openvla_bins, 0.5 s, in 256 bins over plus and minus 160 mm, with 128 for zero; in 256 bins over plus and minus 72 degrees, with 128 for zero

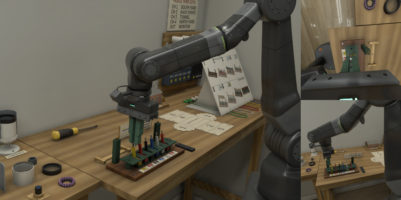R -43 112 986, -8 95 29, -82 -23 53, 8. Base. Camera 486, 8 -96 -28

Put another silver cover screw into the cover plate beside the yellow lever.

116 154 127 128 119 125 0 128 128 128
